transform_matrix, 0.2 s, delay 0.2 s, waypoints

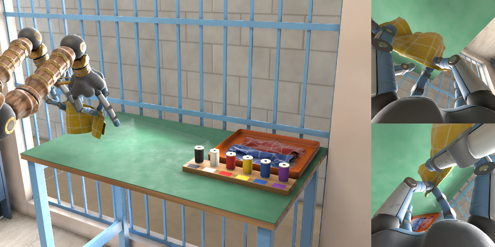R 742 5 144, 41 9 -91, 88 -29 37, 0, tips 0 -11 175, 116 0 177, 0 8 173, -116 0 177. L 747 168 147, 31 -19 -93, -87 35 -36, 0, tips 0 12 178, 116 0 177, 0 -6 174, -116 0 176. Base. Camera -397 -1056 618, 81 48 -33, 51 -86 -2
right matrix: 0.234 0.883 0.407 0.742 0.951 -0.295 0.092 0.005 0.201 0.366 -0.909 0.144; gripper: 0.000; thumb: 0.000 -0.011 0.175; index: 0.116 0.000 0.177; middle: 0.000 0.008 0.173; ring: -0.116 0.000 0.177
left matrix: -0.390 -0.867 0.310 0.747 -0.919 0.346 -0.187 0.168 0.055 -0.358 -0.932 0.147; gripper: 0.000; thumb: 0.000 0.012 0.178; index: 0.116 0.000 0.177; middle: 0.000 -0.006 0.174; ring: -0.116 0.000 0.176
base: 0.000 0.000 0.000

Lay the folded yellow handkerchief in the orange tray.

right matrix: 0.235 0.883 0.406 0.744 0.951 -0.296 0.094 0.002 0.203 0.364 -0.909 0.143; thumb: 0.000 0.004 0.164; middle: 0.000 -0.015 0.156; ring: -0.115 0.000 0.177
left matrix: -0.390 -0.868 0.309 0.748 -0.919 0.347 -0.186 0.166 0.054 -0.356 -0.933 0.146; thumb: 0.000 -0.010 0.162; index: 0.117 0.000 0.177; middle: 0.000 0.019 0.155; ring: -0.117 0.000 0.176
base: 0.045 -0.056 -0.002
